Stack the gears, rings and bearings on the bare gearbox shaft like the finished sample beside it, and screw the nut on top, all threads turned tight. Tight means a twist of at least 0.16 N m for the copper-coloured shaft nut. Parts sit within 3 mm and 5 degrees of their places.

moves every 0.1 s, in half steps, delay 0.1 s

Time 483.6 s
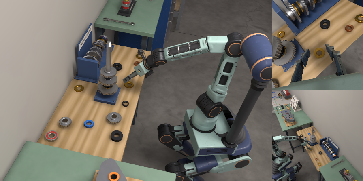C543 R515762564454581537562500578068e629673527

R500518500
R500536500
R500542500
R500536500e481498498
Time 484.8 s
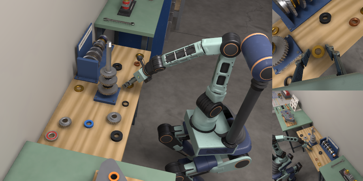C543 R515773564454581537562500578056e623673526

hold
hold
hold
R500498500
R500486500
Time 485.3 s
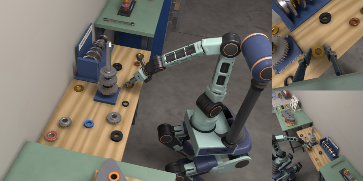C543 R515773564454581537562500578051e623673526

R498472499500498500500
R497458496500496500500
R495444493500496500500
R492428489500494500500
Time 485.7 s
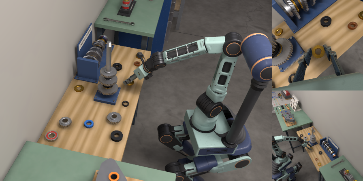C543 R515766564453581536561500580051e626673528

R490416489500490500500
R486406487500486500500
R485398484500484500500
R485400484500484500500e514506522
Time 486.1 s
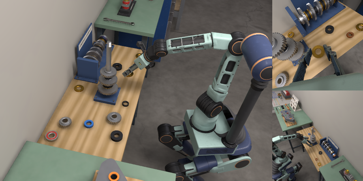C543 R513746561450581532554500584051e633674532

R484402483502484501500e506504520
R484402483501484503500
R484402483499482502500
R482398482500480500500
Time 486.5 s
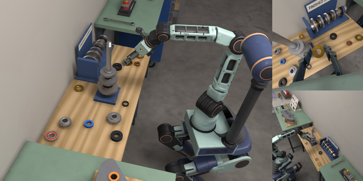C543 R509724557446580525543500590051e635675536

R480400482500482500500
R479402479500482500500
R476402480502484501500
R473404478501484503500
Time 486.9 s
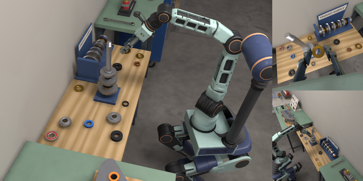C543 R505702552444581517529500596051e629674534

R467408475499486502500
R458416471499488502500
R448434464502490501500
R445464467504492502500
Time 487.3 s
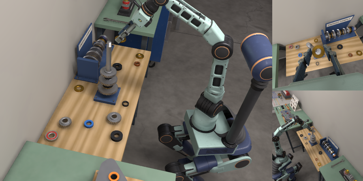C543 R496682545442581510518500598051e607674516

R444488469501494503500
R458500477
R471504486
R487502494
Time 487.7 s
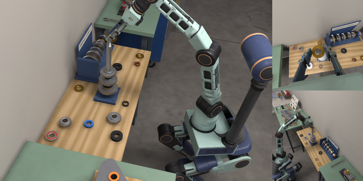C543 R487681540442581509515500599051e596676511

R496500498
hold
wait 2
R500500500
R499502502
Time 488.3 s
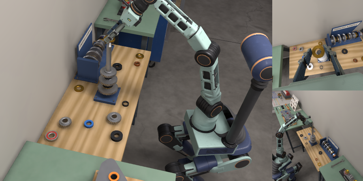C543 R486682540441580509515500599051e595677511

R499504502499500497500e498500508
R499504502e501498516
Re507498519
hold
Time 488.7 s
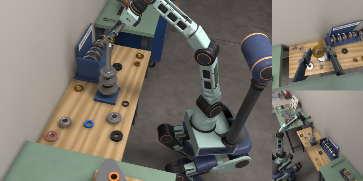C543 R486683540442581509515500599051e595677513

R501496498e508498515
R502496496e507498517
R503494499501500503500
R501498498
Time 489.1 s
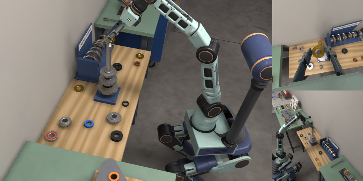C543 R486682540442581509515500599051e597676516

hold
hold
R500500500
R500508500
R502518501
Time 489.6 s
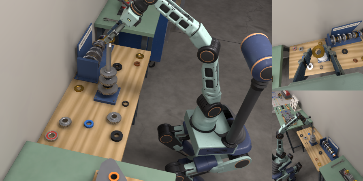C543 R486682540441581509515500599051e598676516

R502524501
R500524500
R500524500
R502522501
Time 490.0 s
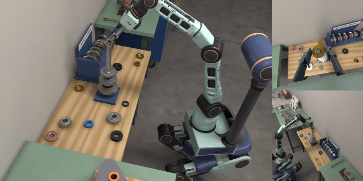C543 R486687540441580509515500599051e602675517

R502524501
R501526498
R500530500
R500536500
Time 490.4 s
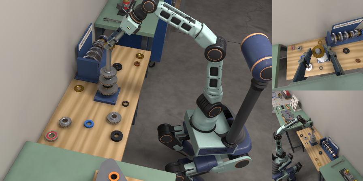C543 R486692540441580509515500599051e605674517

R502546501
R502558501
R500568500
R500576500
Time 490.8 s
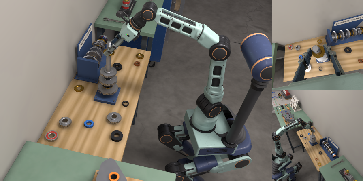C543 R486702540441580509515500599051e610673519

R500574500
R500572500499500497500
R503560499
R503546499
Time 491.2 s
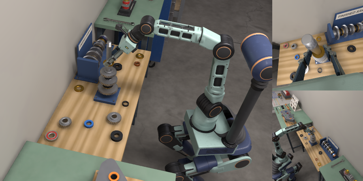C543 R486719540441581509515500599051e614673520

R503534499
R500524500
R500512500
hold
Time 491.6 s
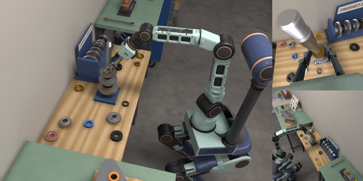C543 R486727540442581509515500599051e614673520

hold
R500504500500500500515
hold
hold
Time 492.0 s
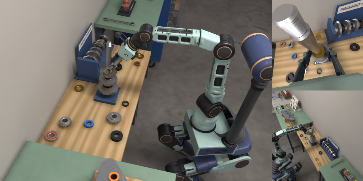C543 R486728540442581509515500599064e614673520

hold
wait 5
R503498499500500500509
R512492493e514500513
R525486485500498500500e527500526
